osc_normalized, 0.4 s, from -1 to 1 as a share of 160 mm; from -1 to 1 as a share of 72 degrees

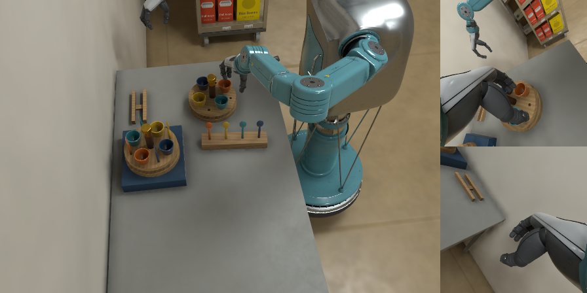R 673 -255 138, -1 0 -100, 95 32 -1, 44, tips 15 17 125, 21 76 126, 5 76 125. L 425 83 128, 3 1 -100, -47 88 -1, 63, tips 15 -8 125, 21 -86 126, 4 -86 126. Base. Camera 576 1094 1170, -5 -58 -81, -99 12 -2

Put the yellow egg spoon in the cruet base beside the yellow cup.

[0.000, 0.000, 0.000, 0.000, 0.000, 0.000, 0.07, 0.000, 0.000, 0.000, 0.000, 0.000, 0.000, 0.000, 0.000, 0.000, 0.080, 0.518, 0.118, -0.001, 0.012, -0.220, -0.34, 0.000, 0.000, 0.000, 0.000, 0.000, 0.000, 0.000, 0.000, 0.000, 0.000, 0.000, 0.000]
